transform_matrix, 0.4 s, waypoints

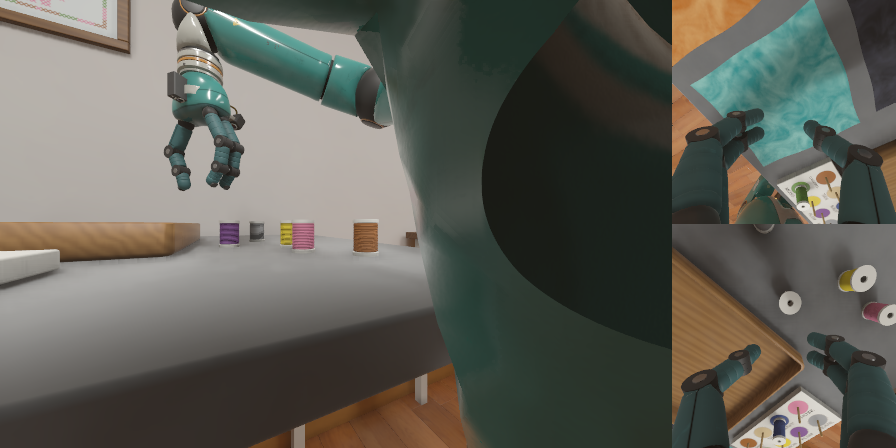R 536 -140 107, -1 0 -100, -87 -49 1, 51, tips 0 -35 145, 12 33 147, -12 33 146. L 549 456 121, 1 -1 -100, 63 -78 1, 43, tips 0 31 145, 12 -30 146, -12 -30 147. Base. Head -43 0. Camera 150 -61 38, 74 -68 0, -68 -74 0
right matrix: 0.491 -0.871 -0.009 0.536 -0.871 -0.491 -0.001 -0.140 -0.004 0.008 -1.000 0.107; gripper: 0.051; thumb: 0.000 -0.035 0.145; index: 0.012 0.033 0.147; middle: -0.012 0.033 0.146
left matrix: 0.775 0.632 0.007 0.549 0.632 -0.775 -0.007 0.456 0.001 0.010 -1.000 0.121; gripper: 0.043; thumb: 0.000 0.031 0.145; index: 0.012 -0.030 0.146; middle: -0.012 -0.030 0.147
base: 0.000 0.000 0.000
head: -0.743 -0.001

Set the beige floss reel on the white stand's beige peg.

right matrix: 0.490 -0.871 -0.007 0.597 -0.872 -0.490 -0.004 -0.276 0.000 0.008 -1.000 0.103; thumb: 0.000 -0.035 0.146; index: 0.012 0.034 0.147; middle: -0.012 0.034 0.146
left matrix: 0.775 0.632 0.007 0.549 0.632 -0.775 -0.006 0.456 0.002 0.009 -1.000 0.121; gripper: 0.044
